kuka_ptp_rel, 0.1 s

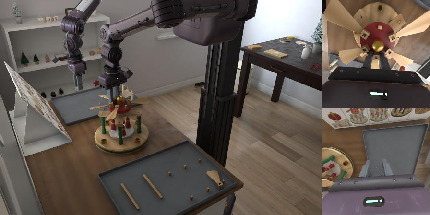R joints 95 42 -124 80 -60 8 -50, 535 -299 169, 0 0 -100, -1 -100 0, 34. L joints 92 -2 -116 78 -63 7 97, 463 -59 182, 1 -3 -100, 96 27 0, 22. Torso joints 904. Base. Camera 884 911 747, -49 -71 -50, -83 56 2

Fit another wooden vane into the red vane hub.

L: GRIP(30.5)
